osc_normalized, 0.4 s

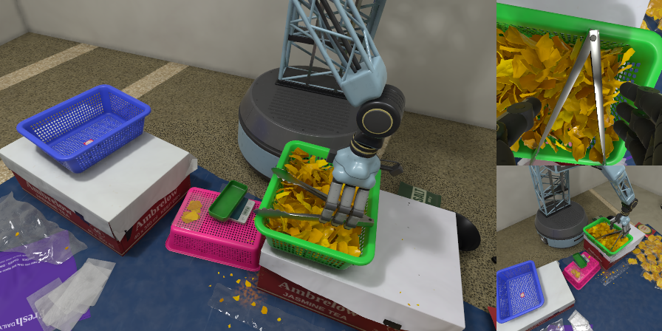R 636 143 402, 0 -6 -100, 100 7 0, 104, tips 0 -65 176, 30 63 178, 0 63 178, -30 63 178. Camera 1235 48 1038, -70 -17 -70, -29 95 6

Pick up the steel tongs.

[0.010, -0.085, -0.147, 0.011, 0.000, -0.020, -0.38, 0.000, 0.000, 0.000, 0.000, 0.000, 0.000, 0.000, 0.000, 0.000, 0.000, 0.000, 0.000]
